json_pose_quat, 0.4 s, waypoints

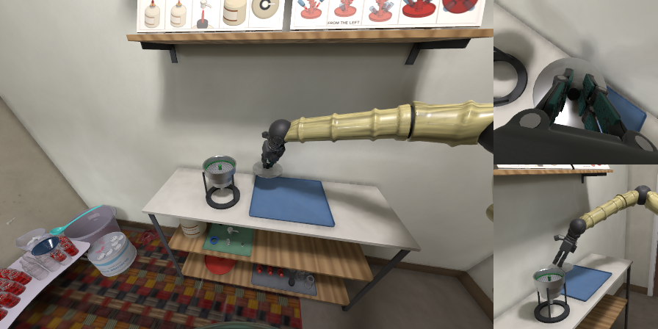R 802 43 165, 46 19 -87, 36 -93 -1, 20. Camera 138 16 596, 81 16 -56, 19 -98 0
{"arm": {"position": [0.802, 0.043, 0.165], "rotation": [0.050, -0.950, -0.177, -0.253], "gripper": 0.020}}

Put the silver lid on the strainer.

{"arm": {"position": [0.779, 0.093, 0.259], "rotation": [0.063, -0.939, -0.228, -0.250], "gripper": 0.000}}
